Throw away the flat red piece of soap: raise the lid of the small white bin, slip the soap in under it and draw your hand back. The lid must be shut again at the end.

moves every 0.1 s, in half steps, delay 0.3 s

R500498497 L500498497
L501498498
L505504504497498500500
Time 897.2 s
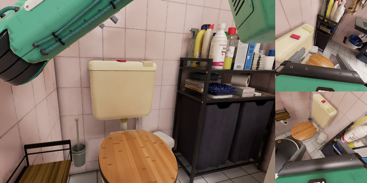C514 R622461394443567548527460588110e712479320 L470468418567555550562496422110e438502322

L510512516492494501500e498500517
L513520530484490500500e498502530
R503500497 L519530543480486499500e497500540
L523538552476482500500e495498546
L528544559472478502500e495496554
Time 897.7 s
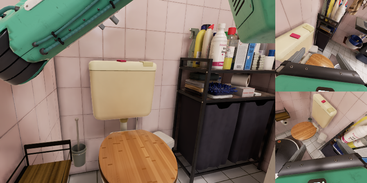C514 R622461394443567548527460588110e712479320 L471470421566557550564492424110e438502325

L532548567469472505500e496492563
L535554573469468508500e496488568
L535556576471464509500e496484571
L535556576473458513500e497480574
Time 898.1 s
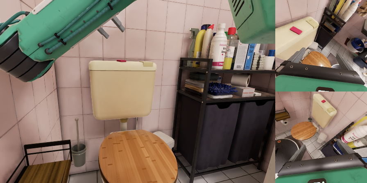C514 R622461394443567548527460588110e712479320 L476479432559566547574479436110e437502336

L531552574477454517500e497474577
L526546573483452520500e497470577
L519540570490450521500e498464572
L512534566497450521500e499460568
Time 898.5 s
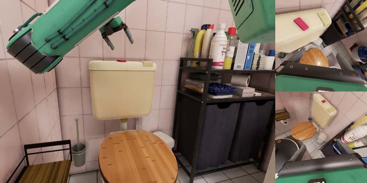C514 R622461394443567548527460588110e712479320 L483492449540580545590475464110e436497351

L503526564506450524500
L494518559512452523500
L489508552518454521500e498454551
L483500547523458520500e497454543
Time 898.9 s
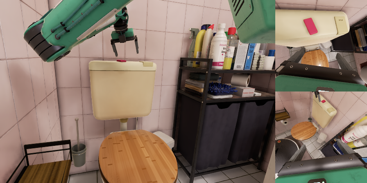C514 R622461394443567548527460588110e712479320 L486501464512586549599487499110e436489365

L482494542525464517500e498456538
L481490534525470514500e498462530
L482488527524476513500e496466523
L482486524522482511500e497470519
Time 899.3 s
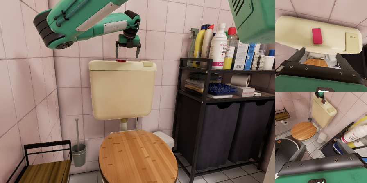C514 R622461394443567548527460588110e712479320 L483503476479577560594500533110e435480375

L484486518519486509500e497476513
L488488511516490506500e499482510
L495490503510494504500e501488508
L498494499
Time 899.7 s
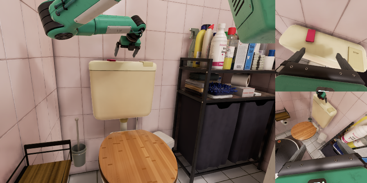C514 R622461394443567548527460588110e712479320 L480502481466566566589501545110e434473379

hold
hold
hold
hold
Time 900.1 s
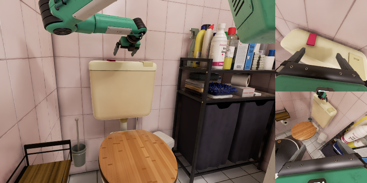C514 R622461394443567548527460588110e712479320 L479500483462562569587500549110e434471380

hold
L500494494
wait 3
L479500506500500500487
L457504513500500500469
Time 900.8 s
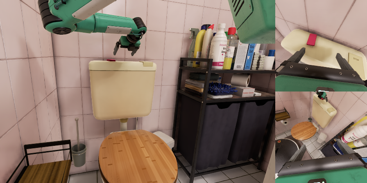C514 R622461394443567548527460588110e712479320 L479500482462562569587500549110e434471379

L436506519
R500498497 L429508520500502500478
L432512523
L443518522500500500494
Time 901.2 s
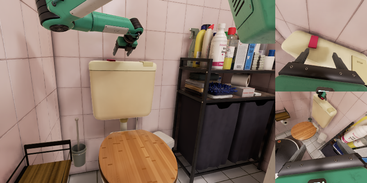C514 R622461394443567548527460588110e712479320 L471501485462562569587500548079e432468377

L466522518
L484524512502500501500
L495522506
L499520502
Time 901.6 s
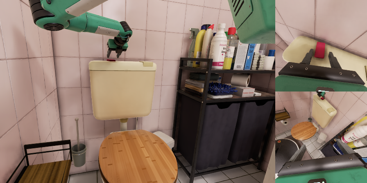C514 R622461394443567548527460588110e712479320 L460505491462562569588500548055e431469374

L500510500
hold
hold
L500498497500500500460
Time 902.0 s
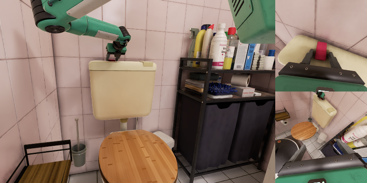C514 R622461394443567548527460588110e712479320 L459509492462561569588500548055e431471375

L500498497500500500460
L500498497500500500460
L500498494500500500490
L498498496500500500490
L500498497500500500490
